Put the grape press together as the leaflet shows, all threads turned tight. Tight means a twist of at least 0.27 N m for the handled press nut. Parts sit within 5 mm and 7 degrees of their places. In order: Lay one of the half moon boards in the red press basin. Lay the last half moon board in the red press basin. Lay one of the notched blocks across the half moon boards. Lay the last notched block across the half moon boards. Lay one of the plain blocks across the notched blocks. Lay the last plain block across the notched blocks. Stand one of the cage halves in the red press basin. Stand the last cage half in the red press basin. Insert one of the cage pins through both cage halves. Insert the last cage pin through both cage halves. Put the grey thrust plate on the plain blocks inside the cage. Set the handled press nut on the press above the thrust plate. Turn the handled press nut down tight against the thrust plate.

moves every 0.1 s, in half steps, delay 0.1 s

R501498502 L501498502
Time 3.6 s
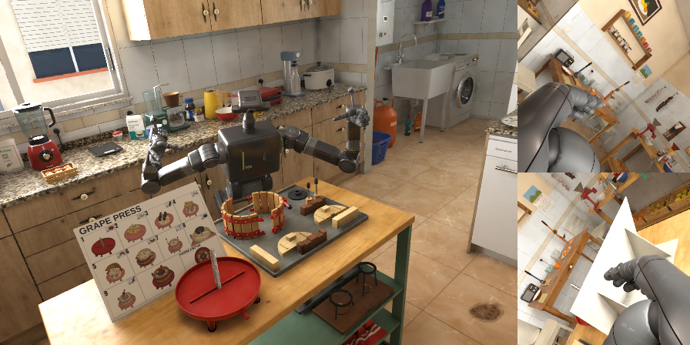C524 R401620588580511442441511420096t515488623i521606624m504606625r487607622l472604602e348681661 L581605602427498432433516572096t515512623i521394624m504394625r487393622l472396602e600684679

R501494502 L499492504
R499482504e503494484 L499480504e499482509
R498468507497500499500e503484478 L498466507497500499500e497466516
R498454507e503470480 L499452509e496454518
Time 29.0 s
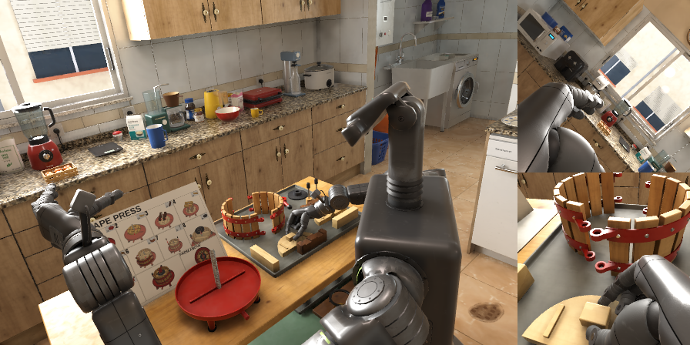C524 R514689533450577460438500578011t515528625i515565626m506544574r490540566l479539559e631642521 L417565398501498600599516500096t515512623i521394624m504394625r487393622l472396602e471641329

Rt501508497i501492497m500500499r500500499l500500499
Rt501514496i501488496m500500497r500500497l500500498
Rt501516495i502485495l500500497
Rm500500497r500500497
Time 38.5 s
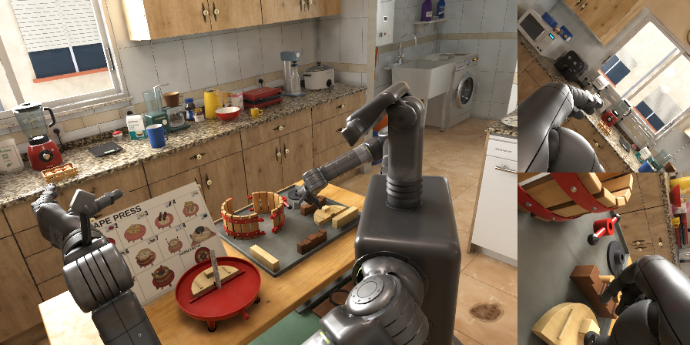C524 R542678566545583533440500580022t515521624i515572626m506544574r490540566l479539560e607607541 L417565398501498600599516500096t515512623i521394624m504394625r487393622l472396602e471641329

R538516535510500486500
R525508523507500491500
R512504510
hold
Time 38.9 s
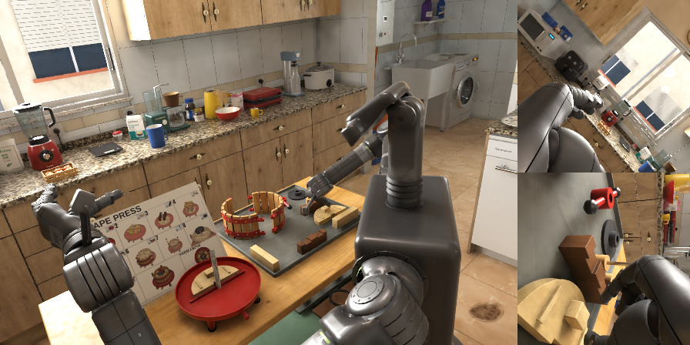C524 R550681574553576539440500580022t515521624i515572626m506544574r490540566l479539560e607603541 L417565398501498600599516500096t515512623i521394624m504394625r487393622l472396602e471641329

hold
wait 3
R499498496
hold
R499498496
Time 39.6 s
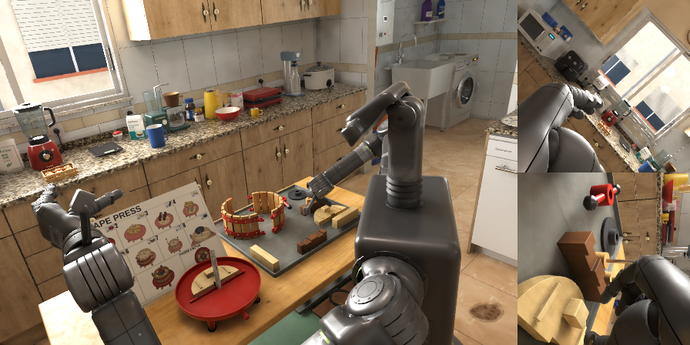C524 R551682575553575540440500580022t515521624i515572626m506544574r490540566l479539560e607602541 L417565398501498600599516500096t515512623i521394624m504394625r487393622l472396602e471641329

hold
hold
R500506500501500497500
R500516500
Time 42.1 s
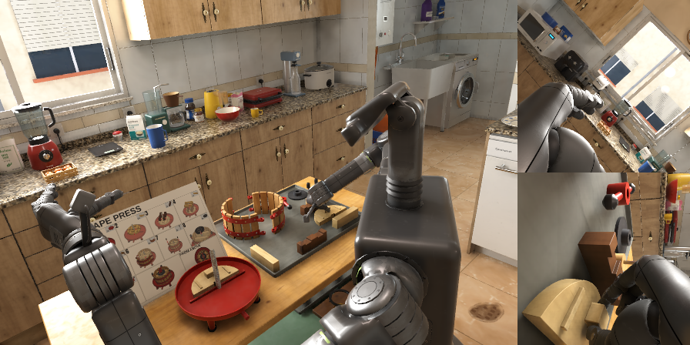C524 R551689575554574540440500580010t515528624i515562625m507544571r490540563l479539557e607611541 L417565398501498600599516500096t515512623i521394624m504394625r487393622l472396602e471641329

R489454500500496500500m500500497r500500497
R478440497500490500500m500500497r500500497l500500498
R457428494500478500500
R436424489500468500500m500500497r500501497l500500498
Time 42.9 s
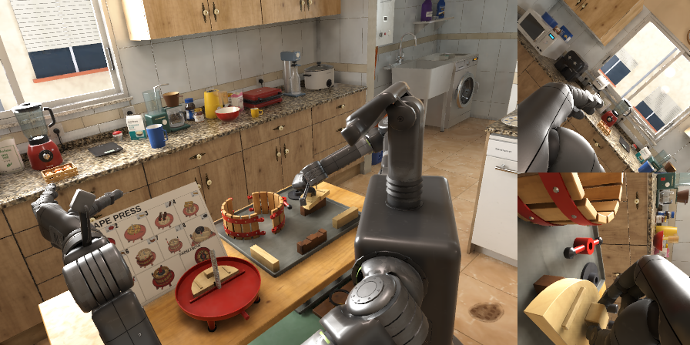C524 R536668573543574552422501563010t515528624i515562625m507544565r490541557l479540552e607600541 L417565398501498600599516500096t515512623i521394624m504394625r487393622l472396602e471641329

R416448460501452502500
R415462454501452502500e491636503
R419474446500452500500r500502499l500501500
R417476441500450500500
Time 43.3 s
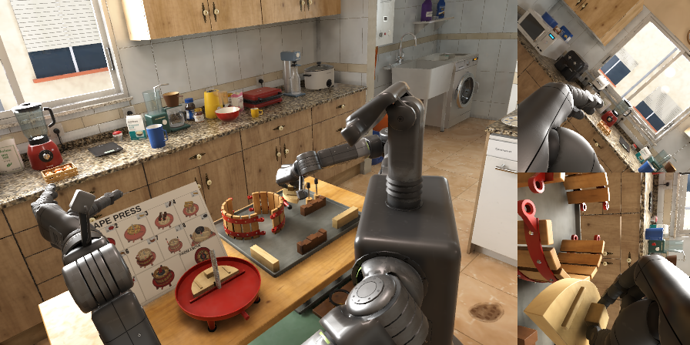C524 R516656565520574564404500530010t515528624i515562625m507545563r490542556l478541551e606615542 L416565398501498600599516500096t515512623i521394624m504394625r487393622l472396602e471641329

R421478433502448499500
R426480429500450500500
R432480423500450500500
R437480419501450502500
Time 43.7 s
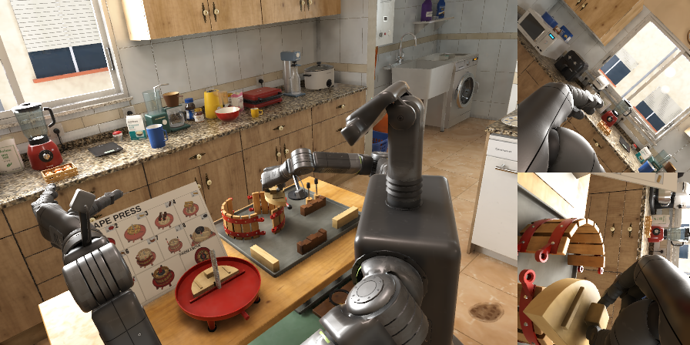C524 R498652552497574567400501494010t515528624i515562625m507545563r490543556l478542551e597633541 L416565398501498600599516500096t515512623i521394624m504394625r487393622l472396602e471641329

R442480415501450502500
R447480411498450501500
R452478407498450501500
R457478405500450500500
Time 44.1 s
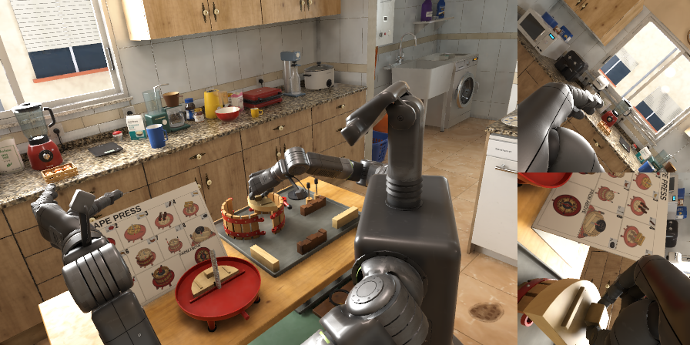C524 R486648537476574563407500464010t515528624i515562625m507545563r490543556l478542551e587638541 L416565398501498600599516500096t515512623i521394624m504394625r487393622l472396602e471641329

R464480405500450500500
R469480403500450500500
R473480401498450501500
R477480400498452501500
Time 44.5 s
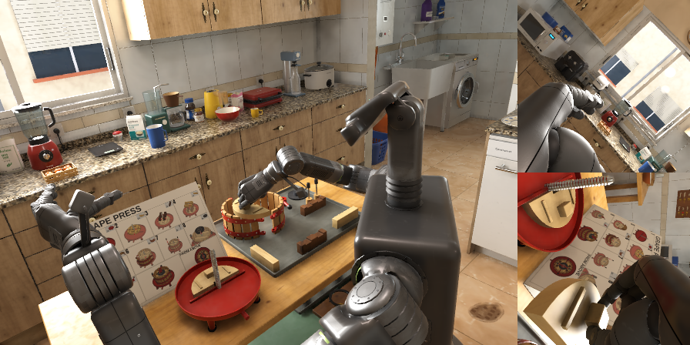C524 R477645517456574551425501434010t515528624i515562625m507545563r490543556l478542551e576641539 L416565398501498600599516500096t515512623i521394624m504394625r487393622l472396602e471641329

R481478401498450501500
R484478402500450500500
R488480407500450500500
R491480410500450500500
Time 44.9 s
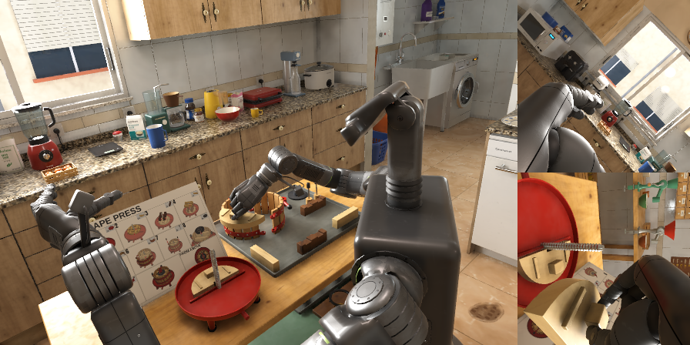C524 R471640493440574529456500410010t515528624i515562625m507545563r490543556l478542551e563643537 L416565398501498600599516500096t515512623i521394624m504394625r487393622l472396602e471641329

R493480415498450501500
R494478419498450501500
R496484429500450500500
R494488436500450500500
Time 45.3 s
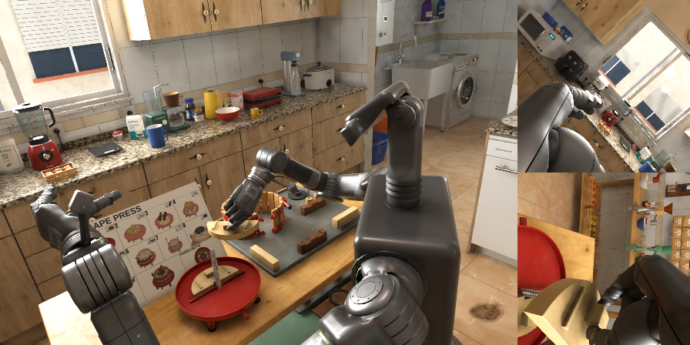C524 R469637476434574509486500401010t515528624i515562625m507545563r490543556l478542551e551643532 L416565398501498600599516500096t515512623i521394624m504394625r487393622l472396602e471641329

R492494448500452500500
R491498457500452500500
R488510468500450500500
R487526475500450500500
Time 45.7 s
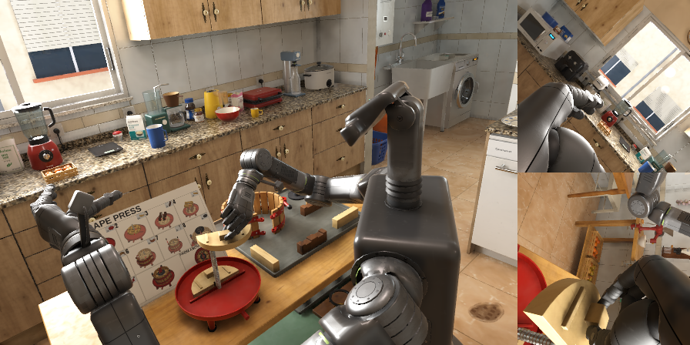C524 R467635462435574483526500403010t515528624i515562625m507545563r490543556l478542551e540643526 L416565398501498600599516500096t515512623i521394624m504394625r487393622l472396602e471641329

R484552486500452500500
R485576493500458500500
R491596499500472500500
R498602501
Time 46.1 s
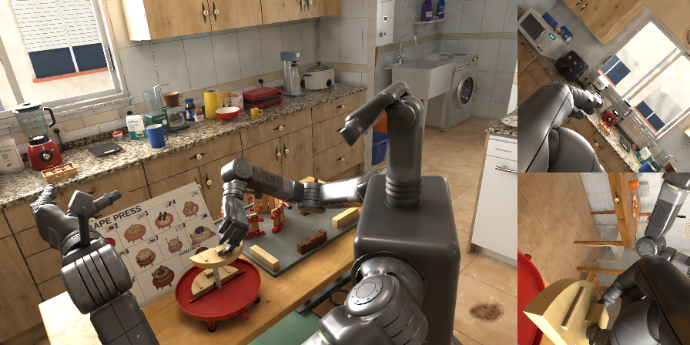C524 R464646457445574462556500417010t515528624i515562625m507545563r490543556l478542551e534646520 L416566398501498600599516500096t515512623i521394624m504394625r487393622l472396602e471641329

R503594501
R504576501
R503556501
R503538501
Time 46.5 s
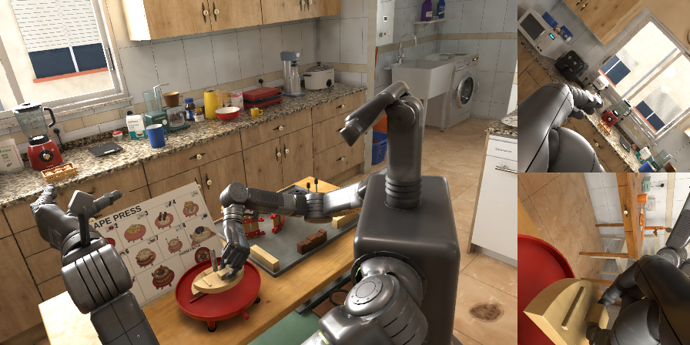C524 R463665457447574459561500420010t515528624i515562625m507545563r490543556l478542551e538655517 L416565398501498600599516500096t515512623i521394624m504394625r487393622l472396602e471641329

R503518501
R503504501
hold
hold
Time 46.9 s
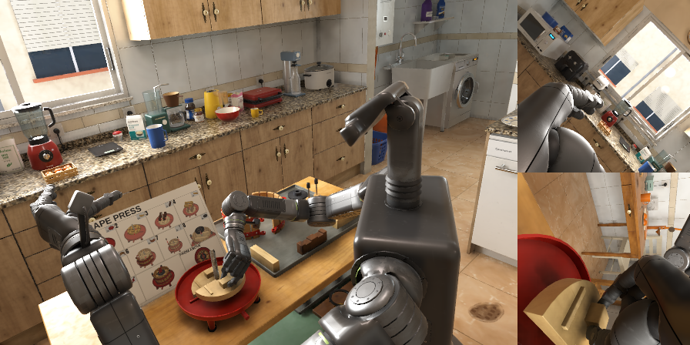C524 R463671457447574460560500420010t515528624i515562625m507545563r490543556l478542551e540657517 L416565398501498600599516500096t515512623i521394624m504394625r487393622l472396602e471641329

hold
R503496501
R505496502
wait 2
R503496501
hold
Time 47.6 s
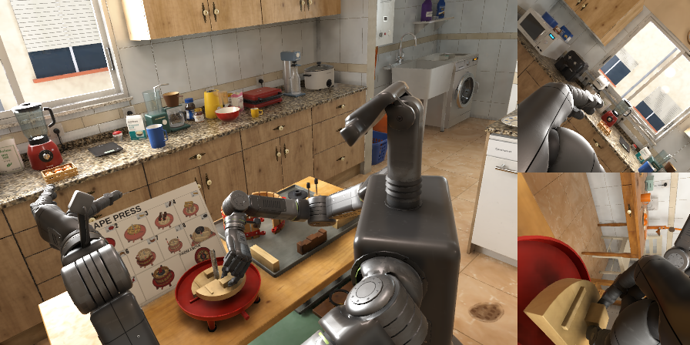C524 R464670457447574460560500420010t515528624i515562625m507545563r490543556l478542551e540657517 L416565398501498600599516500096t515512623i521394624m504394625r487393622l472396602e471641329

R503498501
R501506504499498503500
R500514506
R497520510499498503500
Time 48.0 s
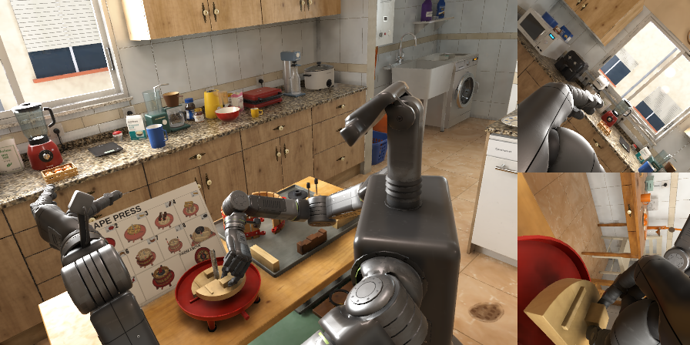C524 R463671457447574459561500421010t515528624i515562625m507545563r490543556l478542551e540657517 L416565398501498600599516500096t515512623i521394624m504394625r487393622l472396602e471641329

R497524510499500504500
R498524507
R499518504
R501512504
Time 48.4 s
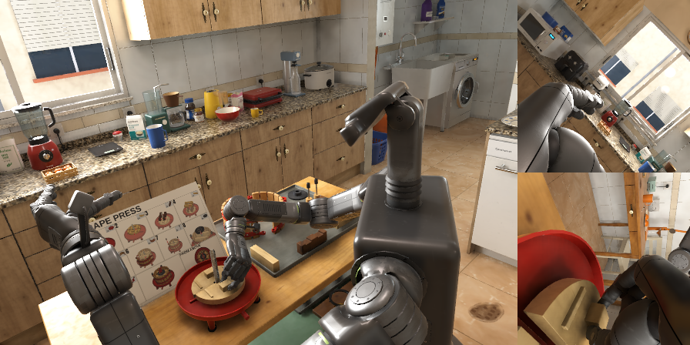C524 R462676459445573459561501421010t515528624i515562625m507545563r490543556l478542551e542659517 L416566398501498600599516500096t515512623i521394624m504394625r487393622l472396602e471641329

R501506504
hold
hold
hold
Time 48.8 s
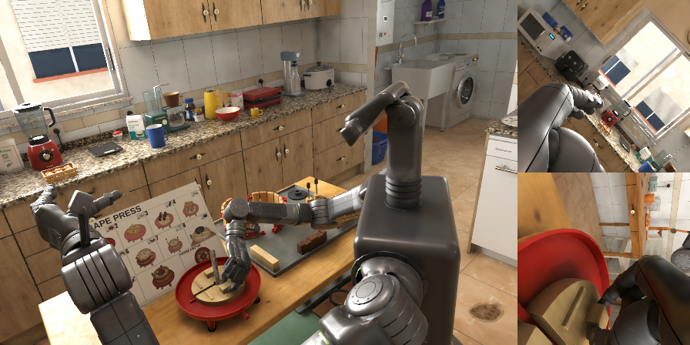C524 R462678459445573459561501421010t515528624i515562625m507545563r490543556l478542551e542660516 L416565398501498600599516500096t515512623i521394624m504394625r487393622l472396602e471641329

R502498499t500508498i501493498
Rt500501500i500499500
Rt500499500i500501500
Rt500498500i500501500
Rt500498500i500502500
Rt500497500i500503500
Rt500496500i500505500m500498503r500498504l501498502
Rt500498500m500499504l500499503
Rm500498508r500498507l501498506
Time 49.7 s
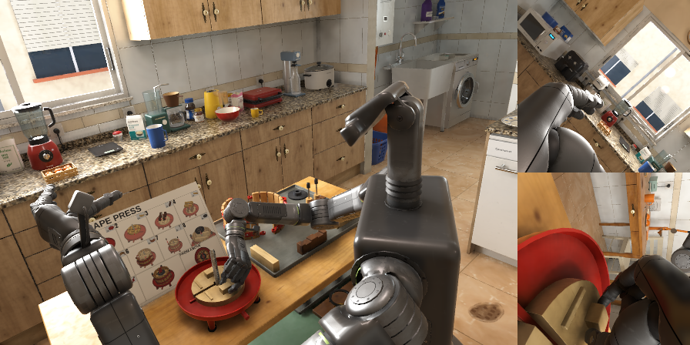C524 R462678459445573459561501421017t515524625i515567626m507545563r490543556l478542551e542660516 L416565398501498600599516500096t515512623i521394624m504394625r487393622l472396602e471641329

Rt500501500m499499507r500500504l500499503
R503490501m499500506r500500504
R503476501r500500502l500500502
R504458501r500500502
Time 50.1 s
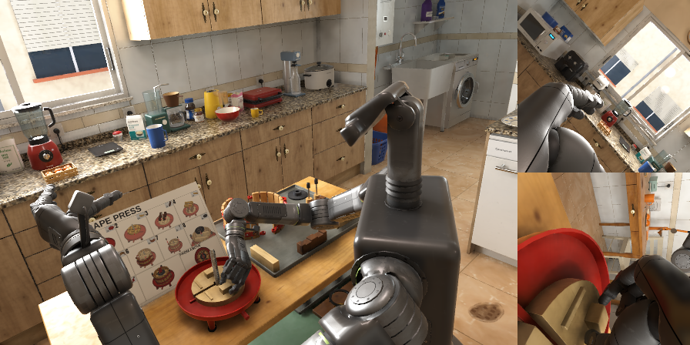C524 R462678459445573459561501421017t515524625i515570626m506542571r490541562l478540556e542660516 L416565398501498600599516500096t515512623i521394624m504394625r487393622l472396602e471641329

R507442502m500501502r500500502
R518438502l500500502
R537450502m500500501r500499501
R546468503r500499501l501500501
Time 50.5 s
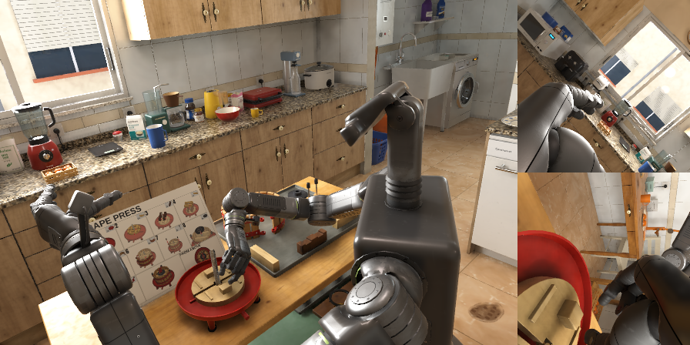C524 R463667459445573459561501421018t515524625i515570626m506544574r490541565l478540558e540656518 L416565398501498600599516500096t515512623i521394624m504394625r487393622l472396602e471641329

R541480502
R528490501l501499500
hold
hold
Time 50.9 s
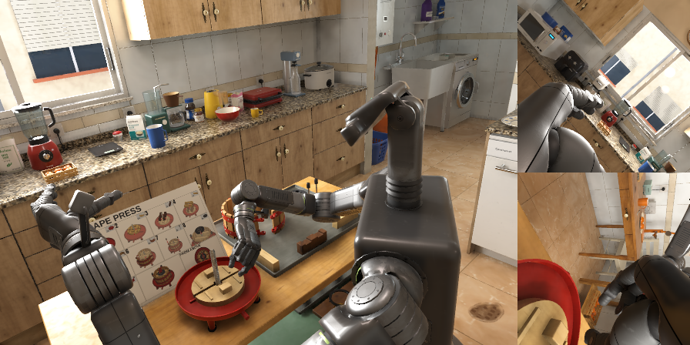C524 R471663460445573459561501421018t515524625i515570626m506543574r490540566l479539559e545656521 L416565398501498600599516500096t515512623i521394624m504394625r487393622l472396602e471641329

hold
R503498501500498500500
hold
hold
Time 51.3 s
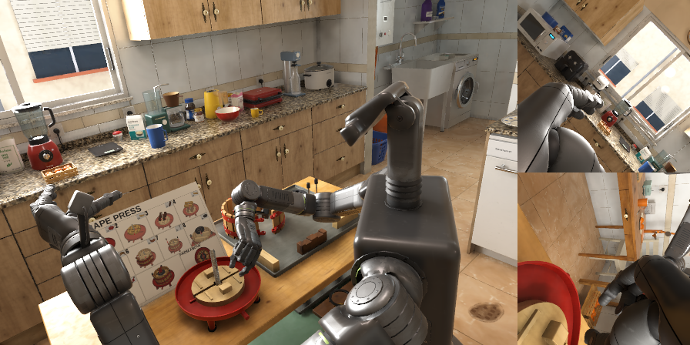C524 R471663460445573458561501421018t515524625i515570626m506543574r490540566l479539559e545656521 L416566398501498600599516500096t515512623i521394624m504394625r487393622l472396602e471641329

Rt500499500i500502500m500500501
Rt500492501i501511501m500501511
Rt500479501i502522501m499513533
Rt500469500i505527500m498542547
Rt500472498i507524498m498554539
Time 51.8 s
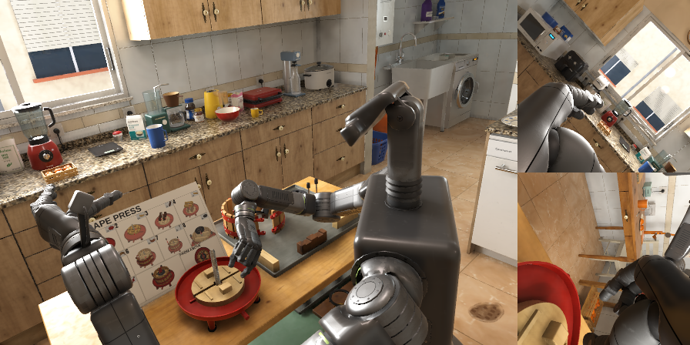C524 R471663460446573458562501421025t515520625i516576627m506543581r490540566l479539559e545656521 L416565398501498600599516500096t515512623i521394624m504394625r487393622l472396602e471641329

Rt500483497i506515497m501550518
Rm502528502
hold
Rm501504499
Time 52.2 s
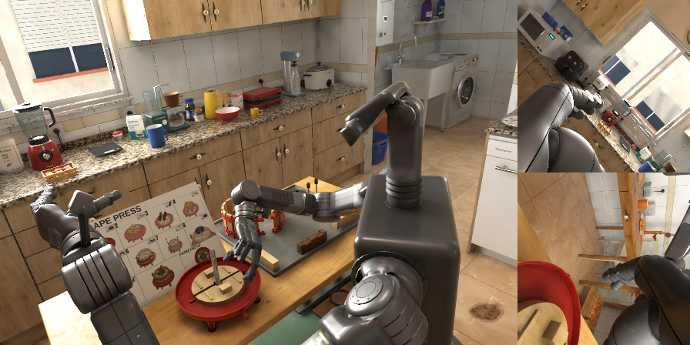C524 R471663460446573458562501421096t515489623i523605625m505603626r490540566l479539559e545656521 L416565398501498600599516500096t515512623i521394624m504394625r487393622l472396602e471641329

R503498503500504500500t500505501i500494501m500494500
R507496508501512497500t500510501i500488501m500488500
R511496517504520494500t500512501i500488501m500488500
R515496524505526492500t500513500i500489500m500488500
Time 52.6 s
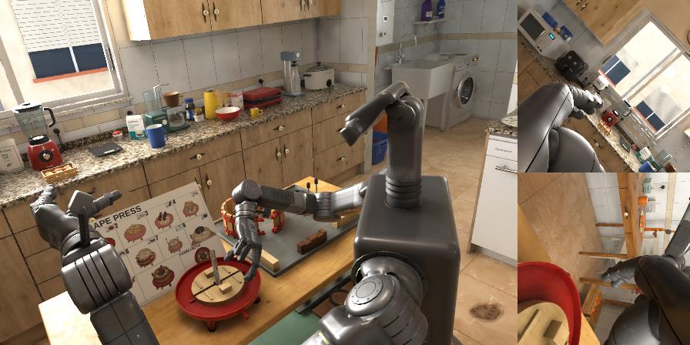C524 R471663460445573459560501420096t515491624i523602625m506603625r490540566l479539559e546656522 L416566398501498600599516500096t515512623i521394624m504394625r487393622l472396602e471641329

R519496529505534490500t500512500i500489500m500488500
R521496535505542485500t500512500i500489500m500488500
R522494539505544485500t500513500i500489500m500488500
R525496540505546483500t500511500i500489500m500488500
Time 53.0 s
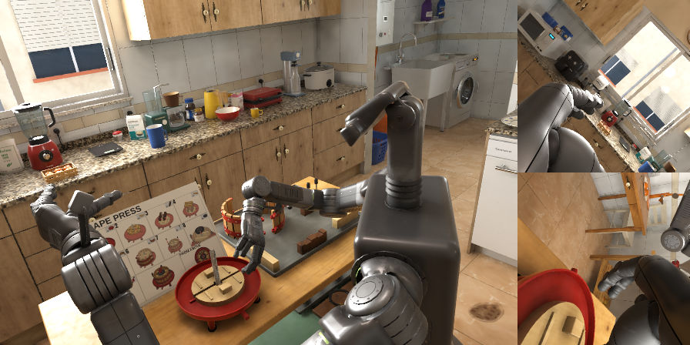C524 R474663467443579477538501408061t515508624i523584626m506584625r490540566l479539559e553655527 L416565398501498600599516500096t515512623i521394624m504394625r487393622l472396602e471641329

R527498539503546484500t500510500i500494500m500495500
R527498539500546483500t500502500i500494500m500495500e544478527
R526496537500546483500t500502500
R526498537500546483500m500498500
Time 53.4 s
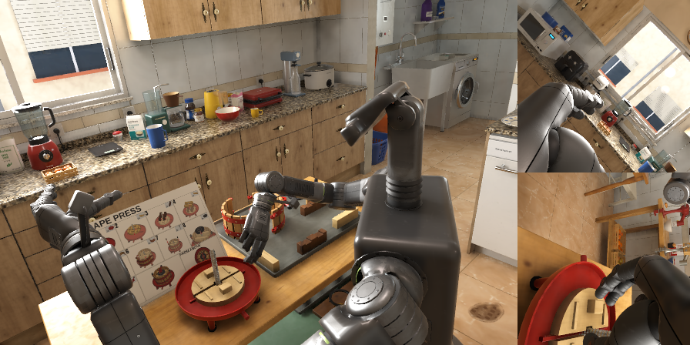C524 R479663476449586497507500400040t515520624i523575626m506575625r490540566l479539559e562651532 L416565398501498600599516500096t515512623i521394624m504394625r487393622l472396602e471641329

R526500537498546484500t500507499i500496499m500497499r500500498l500501499
R526502537496544484500t500501500i500499500m500499500r500501500l500501500
R528502537495546485500t500501500r500500501
R529502539495546485500i501502500r500500501l500500501
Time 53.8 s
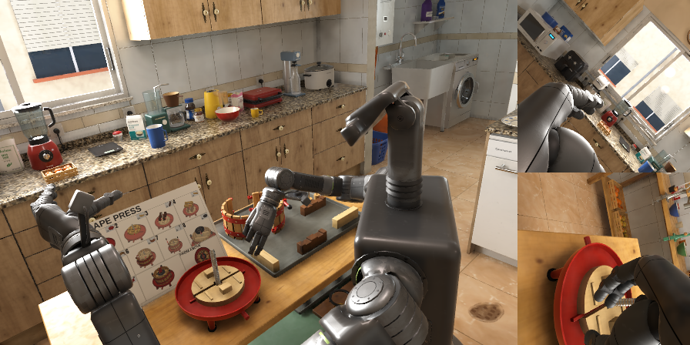C524 R485663484461591511474500403032t515523624i523570625m506571625r490540565l479539559e570648536 L416565398501498600599516500096t515512623i521394624m504394625r487393622l472396602e471641329

R531502538493546486500t500499500
R531504538490546484500
R530504536491546486500
R530506536489546487500
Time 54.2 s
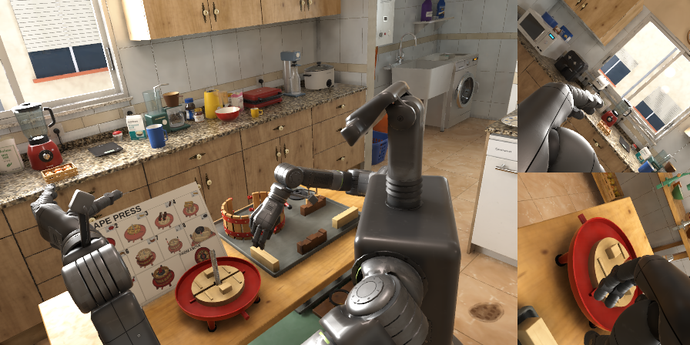C524 R491664493475596516444500417035t515522624i524572625m506572625r490540566l479539560e579644539 L416565398501498600599516500096t515512623i521394624m504394625r487393622l472396602e471641329

R533506537488546490500
R534506536487546488500
R534506536488546490500
R534508535487546492500
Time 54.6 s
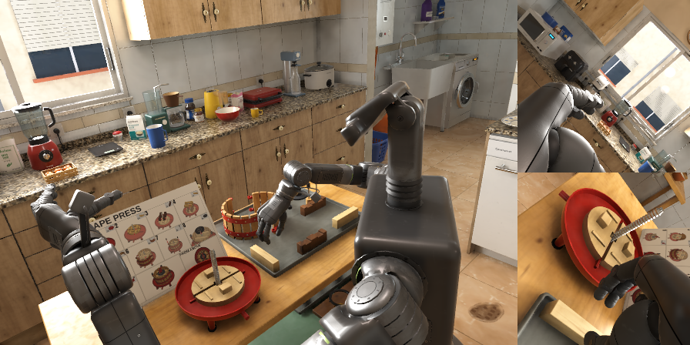C524 R498666500489598514420500440035t515521624i524572625m506572625r490540566l479539560e589638540 L416565398501498600599516500096t515512623i521394624m504394625r487393622l472396602e471641329

R534510535485546493500
R536510536485546493500
R538510535483546495500
R538512535484546497500
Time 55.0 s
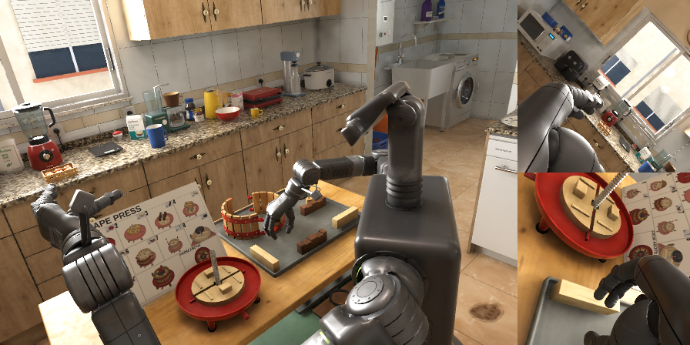C524 R505668507498600505405500469035t515521624i524572625m506572625r490540566l479539560e601627542 L416565398501498600599516500096t515512623i521394624m504394625r487393622l472396602e471641329

R539512531484544497500
R539512531483546500500
R541512530484546502500
R541512532484546502500
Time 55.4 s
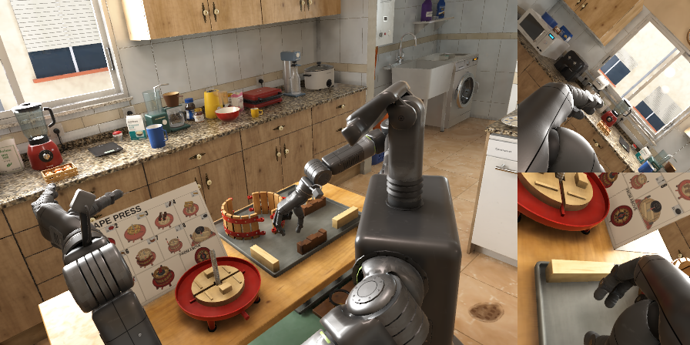C524 R513671514500600494400500501035t515521624i524572625m506572625r490540566l479539560e608598540 L417565398501498600599516500096t515512623i521394624m504394625r487393622l472396602e471641329

R543514531482546502500
R545516531482548504500
R544518527483546506500
R545518524486546507500
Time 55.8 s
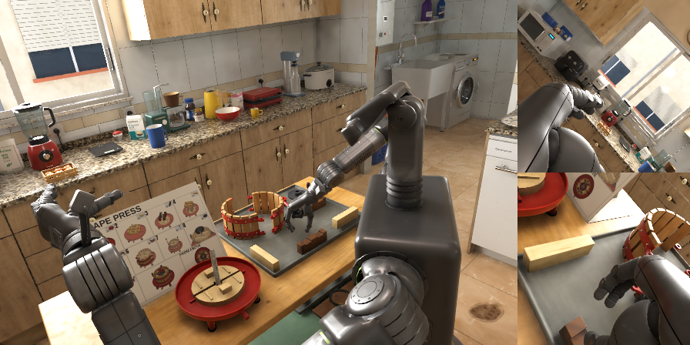C524 R521674519495599484404500529035t515521624i524572625m506572625r490540566l479539560e614587535 L416565398501498600599516500096t515512623i521394624m504394625r487393622l472396602e471641329

R546520526486548507500
R547520524486546509500
R543518519488542509500
R537516514490536508500
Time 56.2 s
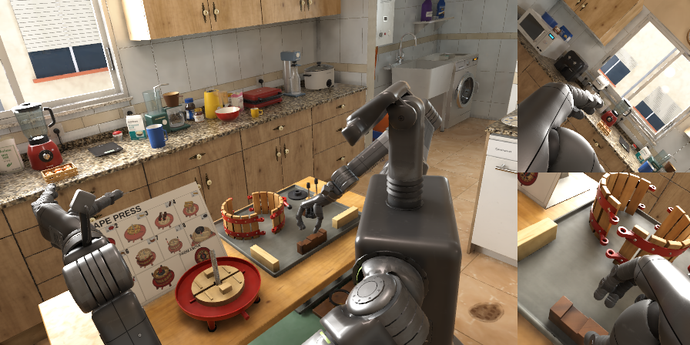C524 R529677525483596477419500559035t515521624i524572625m506572625r490540566l479539560e623588530 L417565398501498600599516500096t515512623i521394624m504394625r487393622l472396602e471641329

R528514513494528506500
R520510510495520504500
R512504504496512501500
R504502501498506501500
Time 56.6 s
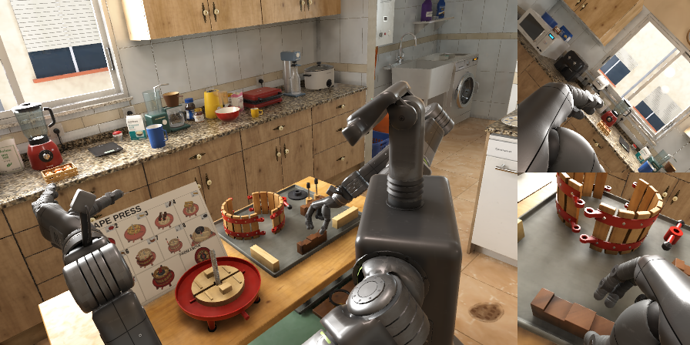C524 R536681528471593476436500577035t515521624i524572625m506572625r490540566l479539560e630591527 L417565398501498600599516500096t515512623i521394624m504394625r487393622l472396602e471641329

hold
hold
R500498500
R498502501
R496512501502500499500
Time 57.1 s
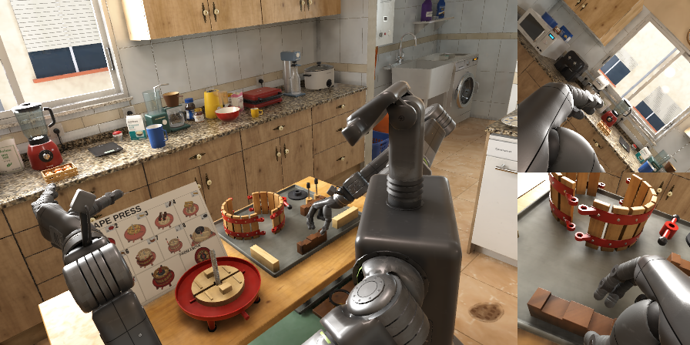C524 R537681528470592476438500579035t515521624i524572625m506572625r490540566l479539560e630592527 L417565398501498600599516500096t515512623i521394624m504394625r487393622l472396602e471641329

R494522502
R497530503
R498528501
R500520500
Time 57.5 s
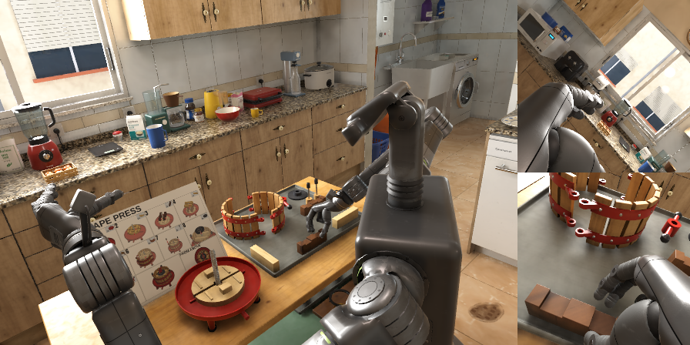C524 R536684529470593477438500579035t515521624i524572625m506572625r490540566l479539560e629595529 L417565398501498600599516500096t515512623i521394624m504394625r487393622l472396602e471641329

R499512498
hold
hold
hold
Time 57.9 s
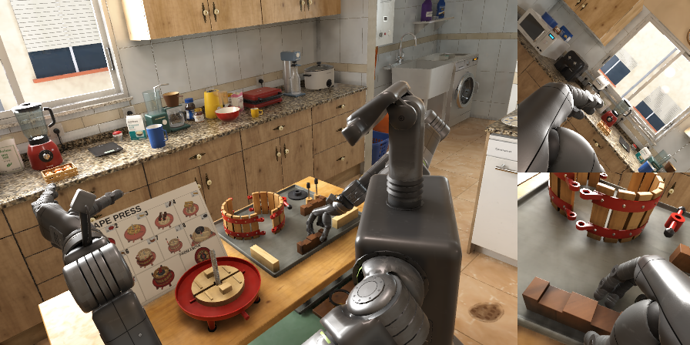C524 R537689529470593477438500579035t515521624i524572625m506572625r490540566l479539560e628597530 L417565398501498600599516500096t515512623i521394624m504394625r487393622l472396602e471641329

hold
hold
R497500499
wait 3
Rt500505500i500495500m500495500
hold
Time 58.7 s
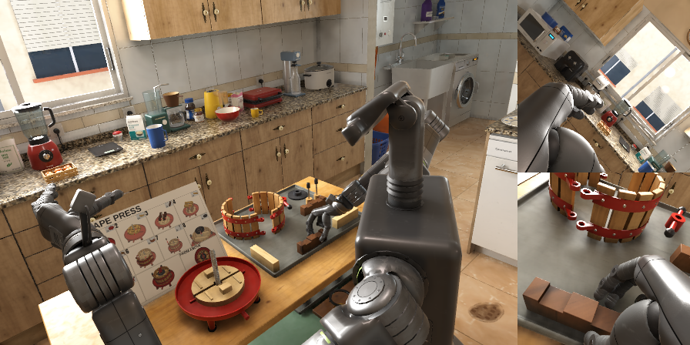C524 R536689529470593477438500579035t515521624i524572625m506572625r490540566l479539560e628598530 L417565398501498600599516500096t515512623i521394624m504394625r487393622l472396602e471641329

Rm500495500
Rt500504500i500495500m500495500
Rt500504500m500495500
Rt500499500i500495500m501500500
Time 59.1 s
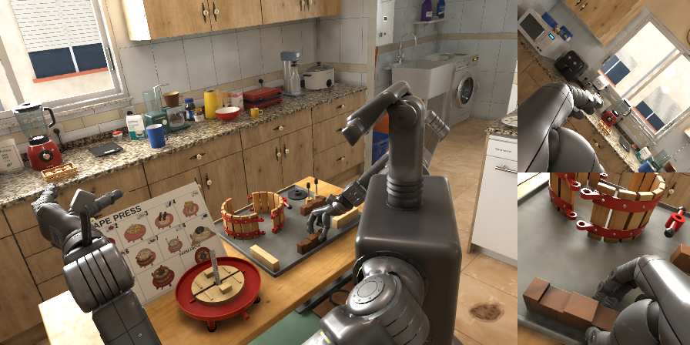C524 R536689529470593477438500579025t515526624i524567625m506566625r490540566l479539560e628598530 L417565398501498600599516500096t515512623i521394624m504394625r487393622l472396602e471641329

Rt500502500i499500500m500499500
Rt501512497i499496499m500495498r500500498l500500499
Rt502522493i498492497m499490496r500500497l500500497
Rt503526491i498488496m499487495r500500497l501500497
R498494501r500500497
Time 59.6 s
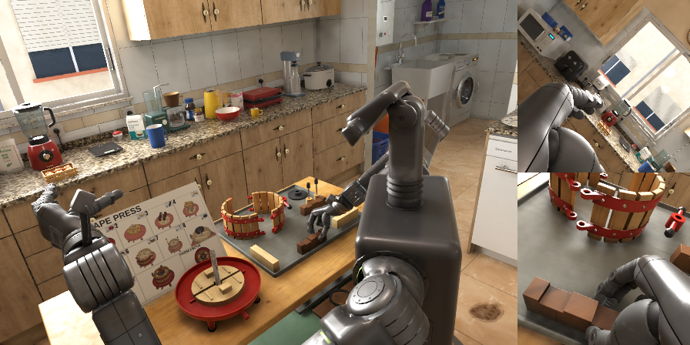C524 R536689529470593477438500579021t515528624i524564625m506565625r490540565l478539558e628598530 L417565398501498600599516500096t515512623i521394624m504394625r487393622l472396602e471641329

R498482501t502524492i499487496m500487495r500500497l501501498
R491470499500496500500r500500497l500500498
R479462495500490500500r500500497l500500498
R458460490499480498500t502525491i498488496r500500497l500500498
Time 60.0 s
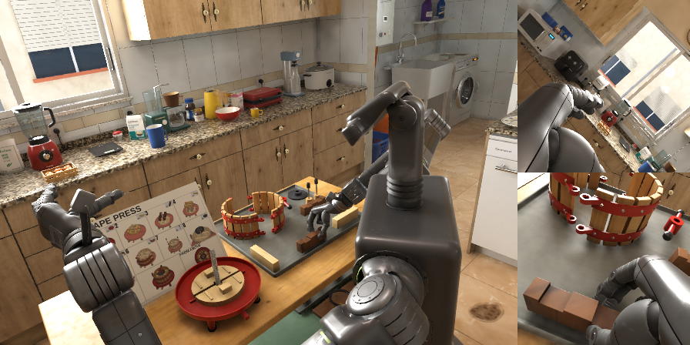C524 R536686529471593477438500578020t515528624i524564625m507564625r490540561l479540555e628596529 L417565398501498600599516500096t515512623i521394624m504394625r487393622l472396602e471641329

R438460486499470498500
R424464483500464500500r500501498l500501498
R418468479501462502500
R417468475501462502500
